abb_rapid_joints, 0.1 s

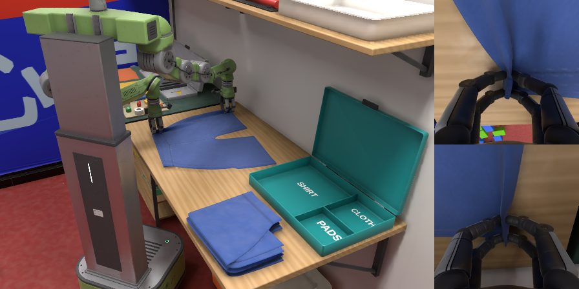R joints 7 57 3 24 149 101 99, 682 -269 15, 0 0 -100, 73 68 0, 1, tips 18 -12 143, 18 5 140, -18 7 141, -18 -10 142. L joints -40 -38 72 70 133 131 -144, 329 -15 14, 0 -1 -100, -73 -68 1, 3, tips 18 12 143, 18 -7 141, -18 -9 141, -18 10 142. Torso joints 672. Base. Camera -1218 -955 920, 81 32 -48, 36 -93 -1
T_ROB_R: MoveAbsJ [6.7,56.7,3.4,24.2,148.5,101.5,98.8], vmax, fine, tool0;
T_ROB_R: g_MoveTo 1.0;
T_ROB_R: Set_thumb [18.5,-11.8,142.8];
T_ROB_R: Set_index [18.4,5.2,139.8];
T_ROB_R: Set_middle [-18.4,7.3,141.1];
T_ROB_R: Set_ring [-18.4,-9.7,142.1];
T_ROB_L: MoveAbsJ [-40.5,-37.8,71.7,70.4,132.7,131.0,-144.0], vmax, fine, tool0;
T_ROB_L: g_MoveTo 2.9;
T_ROB_L: Set_thumb [18.4,12.0,143.0];
T_ROB_L: Set_index [18.4,-6.9,140.7];
T_ROB_L: Set_middle [-18.4,-9.0,141.5];
T_ROB_L: Set_ring [-18.4,9.7,142.0];
Set_torso [672.4];
Set_base [0.0,0.0,0.0];

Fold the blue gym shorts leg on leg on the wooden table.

T_ROB_R: MoveAbsJ [6.9,55.5,4.2,25.0,148.1,102.2,98.3], vmax, fine, tool0;
T_ROB_R: g_MoveTo 22.8;
T_ROB_R: Set_thumb [18.5,-22.8,145.8];
T_ROB_R: Set_index [18.4,22.2,145.8];
T_ROB_R: Set_middle [-18.4,22.3,146.1];
T_ROB_R: Set_ring [-18.4,-22.7,146.1];
T_ROB_L: MoveAbsJ [-41.0,-37.8,71.4,70.5,132.8,130.8,-143.5], vmax, fine, tool0;
T_ROB_L: g_MoveTo 23.8;
T_ROB_L: Set_thumb [18.4,23.1,146.0];
T_ROB_L: Set_index [18.4,-22.9,146.7];
T_ROB_L: Set_middle [-18.4,-22.0,146.5];
T_ROB_L: Set_ring [-18.4,22.7,146.0];
Set_base [0.0,0.1,0.0];
